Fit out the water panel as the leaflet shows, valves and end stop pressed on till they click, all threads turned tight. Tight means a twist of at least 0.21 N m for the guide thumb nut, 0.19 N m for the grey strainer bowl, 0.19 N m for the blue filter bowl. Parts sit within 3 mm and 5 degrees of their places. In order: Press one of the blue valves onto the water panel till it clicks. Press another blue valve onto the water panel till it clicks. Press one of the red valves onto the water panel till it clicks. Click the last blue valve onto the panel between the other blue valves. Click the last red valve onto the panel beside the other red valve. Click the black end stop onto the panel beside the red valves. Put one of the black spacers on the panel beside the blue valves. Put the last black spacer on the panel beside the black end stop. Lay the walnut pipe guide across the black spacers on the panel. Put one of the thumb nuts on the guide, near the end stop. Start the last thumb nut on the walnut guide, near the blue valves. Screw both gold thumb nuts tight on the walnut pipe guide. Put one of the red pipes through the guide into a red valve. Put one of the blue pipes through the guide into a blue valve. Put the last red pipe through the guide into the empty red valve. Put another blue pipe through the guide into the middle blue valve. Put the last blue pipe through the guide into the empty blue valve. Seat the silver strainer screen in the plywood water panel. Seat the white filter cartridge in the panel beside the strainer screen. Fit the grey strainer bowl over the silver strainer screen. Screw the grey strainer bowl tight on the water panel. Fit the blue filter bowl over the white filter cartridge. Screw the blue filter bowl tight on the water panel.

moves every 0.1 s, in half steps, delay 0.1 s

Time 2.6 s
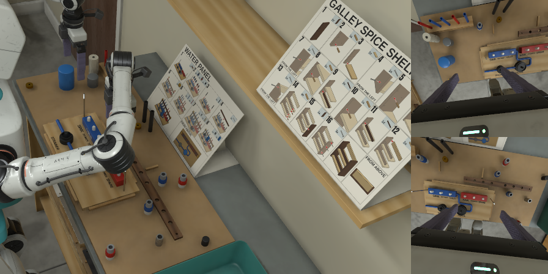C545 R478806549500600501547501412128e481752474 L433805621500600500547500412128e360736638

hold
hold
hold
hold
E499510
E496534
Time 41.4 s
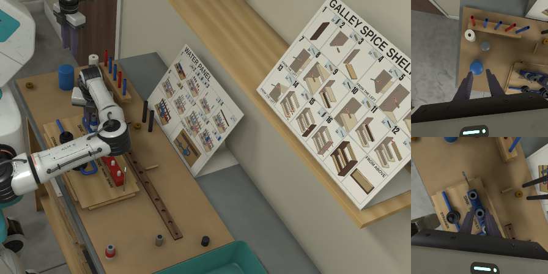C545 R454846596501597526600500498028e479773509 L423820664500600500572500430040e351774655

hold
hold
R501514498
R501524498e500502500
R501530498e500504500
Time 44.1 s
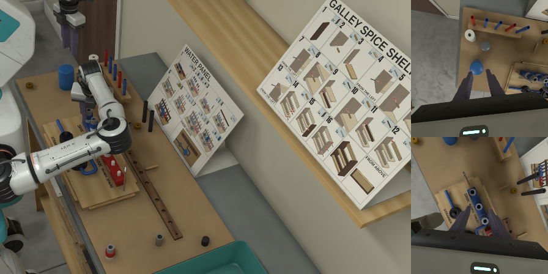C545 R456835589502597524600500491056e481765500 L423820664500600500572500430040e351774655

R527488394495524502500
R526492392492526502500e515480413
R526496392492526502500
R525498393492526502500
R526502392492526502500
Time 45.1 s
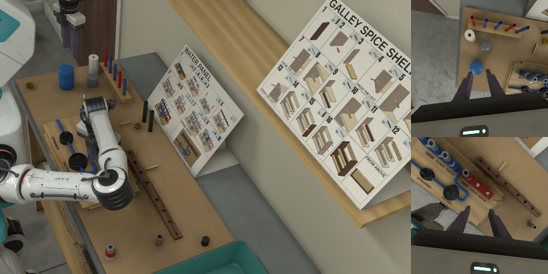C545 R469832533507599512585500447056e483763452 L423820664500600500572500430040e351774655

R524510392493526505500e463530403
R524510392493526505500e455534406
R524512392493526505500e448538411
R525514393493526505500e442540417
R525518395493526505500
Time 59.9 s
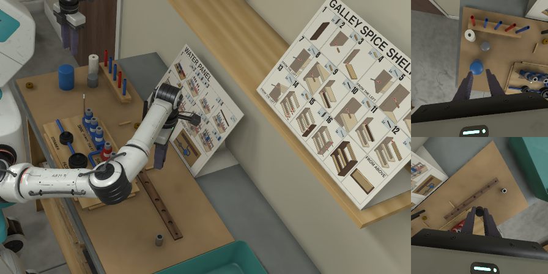C545 R511810524501600500471500404022e482757456 L423820664500600500572500430040e351774655

R417512562e499484536
R424536557
R432556550
R447576540
R460590528
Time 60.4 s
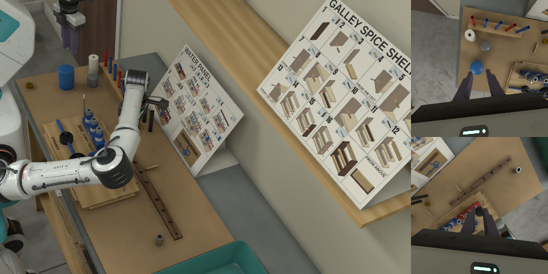C545 R487818541500600500472500404022e483756467 L423820664500600500572500430040e351774655

R474590518
R485582510500500500500e509526512
R493566505
R497552501
R500536500
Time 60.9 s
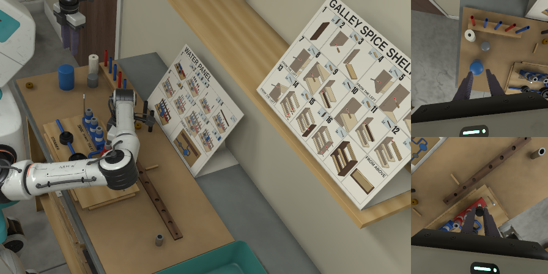C545 R482840545500600500472500404022e486764471 L423820664500600500572500430040e351774655

R503524499
R502512501
R500508500
hold
hold
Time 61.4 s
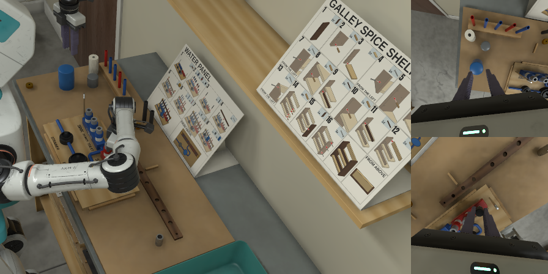C545 R482845545500600500472500404022e487766471 L423820664500600500572500430040e351774655

hold
R498504499
R498508499
R498510499
R499512502
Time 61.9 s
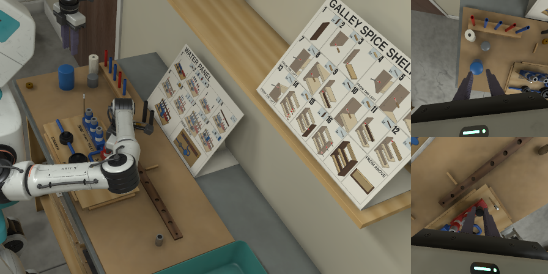C545 R482846545500600500472500404022e487766471 L423820664500600500572500430040e351774655

R499512502
R500512500
hold
hold
hold
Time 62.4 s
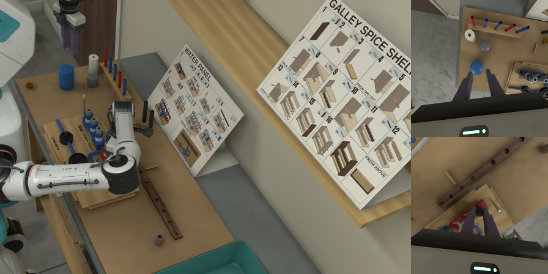C545 R481849545500600500472500404022e487768471 L423820664500600500572500430040e351774655

R500510500
R500520500
R500524500
R498522499
R498524499
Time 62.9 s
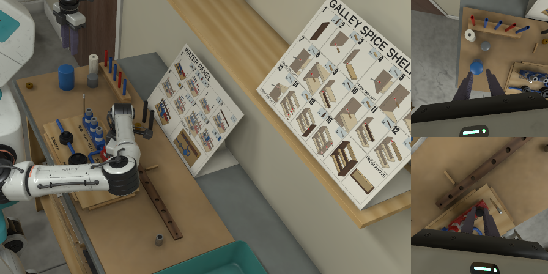C545 R482851545501600500471500404022e487769472 L422820663500600500572500430040e351774655

R498520499
R498508499
R498498499
R498496499
hold
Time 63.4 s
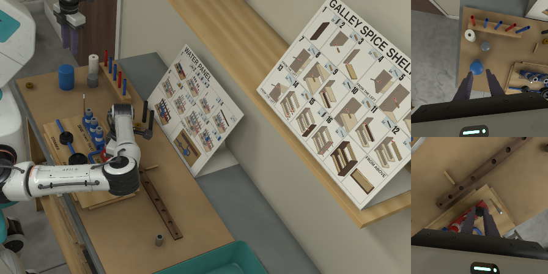C545 R482851545500600500471500404022e487769471 L423821664500600500572500430040e351774655

hold
hold
R498494499500500500511
hold
hold
hold
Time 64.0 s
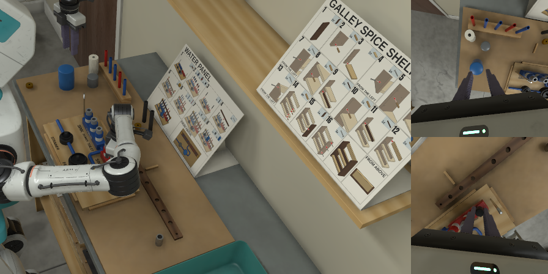C545 R481851545500600501471501404032e487769471 L423820664500600500572500430040e351774655

R502498501 L503500499500502500503
R502478501 L521494491501506498500
R500450500e493472496 L540488481502512496500
R503426495500498500500e490462490 L562490470505520496500e543480496
R506410489e488460484 L579494463506524494503
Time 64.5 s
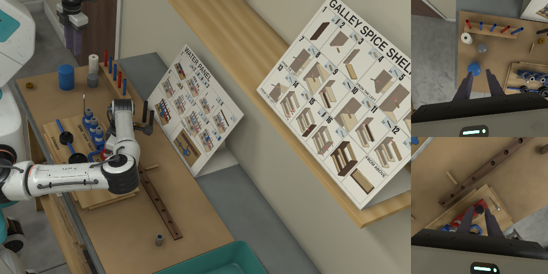C545 R481843545500600500472501404033e486764470 L429819661501600501567500425043e358771654

R514404478499494502500 L591498458506526492500
R523406465499490502500 L595502454505530491500
R534416450500488500500 L595506454505530491500
R543428437498484499500 L595506454505528491500
R550446424498480499500 L596508452503528490500
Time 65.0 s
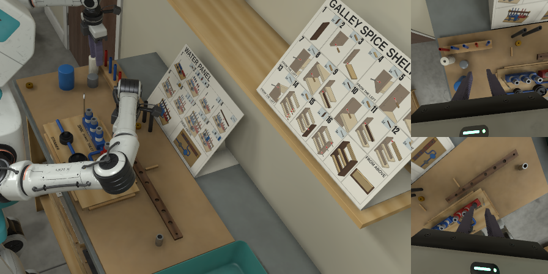C545 R487820537500600501478501402033e483757462 L452819650508600505547500412043e373769652

R553464417500478500500e485504435 L598510453504530488500e566496474
R558480413499476502500e484510437 L595514454504530488500
R560494410497476501500 L595514454503528490500
R559508411498476499500 L594520455501528489500
R555518414498478499500 L590524455501528489500
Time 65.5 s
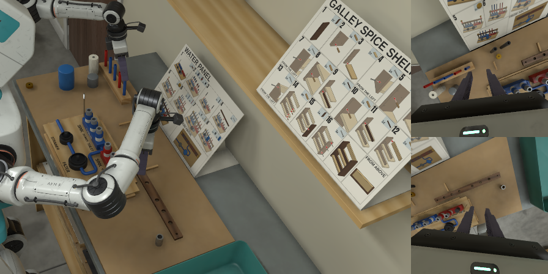C545 R503811512500600501502501400033e478762441 L481823635518598503517500402043e397770641

R551526423498480499500 L578528460501524489500
R544532435498482499500 L565530467500520491500
R533534452498486499500 L545534479501514494500
R521532468498492499500 L529534488500508496500e516512488
R510520485 L514528496
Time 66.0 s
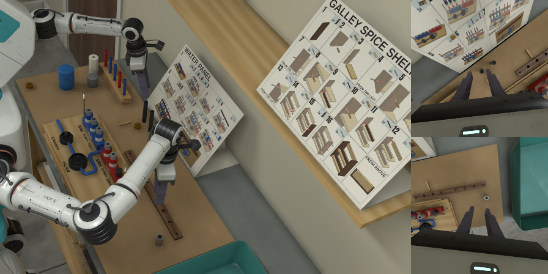C545 R515818494500600500518500402033e476768432 L498830626525597500499500400043e407774634

L503520499
L497514501
L499508502
R500500500
hold
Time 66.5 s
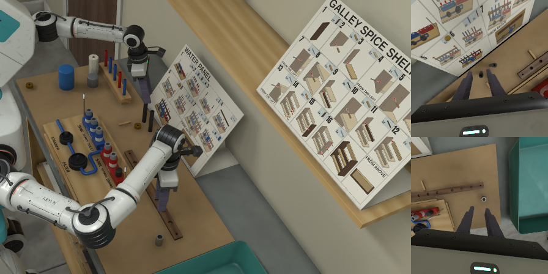C545 R516820492500600500519500402033e476769431 L500835626526597499498500400043e408776634

hold
L497516496
L495532493
L496538495
L498536499
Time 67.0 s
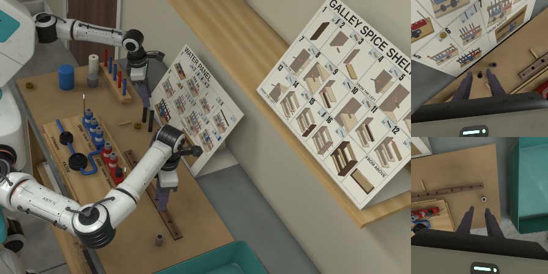C545 R516820492500600500519500402033e476769431 L499840625526597499498500400043e408778634

L500536500
L500532500
L500520500
L500506500
hold
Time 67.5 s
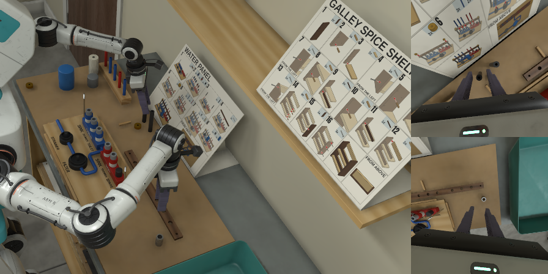C545 R516820492500600500519500402033e476769431 L499848625526597499498500400043e407783635

L500500500500500500460
L500500500500500500460
L500500500500502500460
hold
L500498500500500500466
hold
L500496500
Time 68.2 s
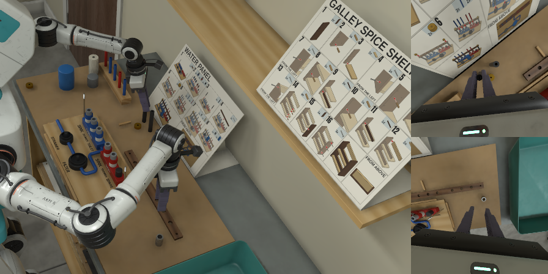C545 R516820492500600500519500402033e476769431 L499848625526597499497500400014e407783635

L500476500
L498452499e498470499
L489428499500496500500
L479414498500494500500
L458414493500490500500
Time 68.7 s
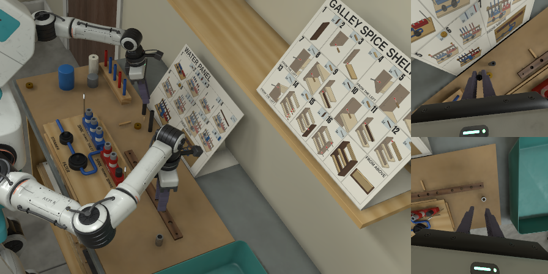C545 R516821492500600500519500402033e476769431 L498835624526596500499500400014e406777635

L438420492499484502500
L423430491499478502500e445460530
L413442489499476502500e438464530
L405452487499476502500e437472529
L403460486499474502500e436480527
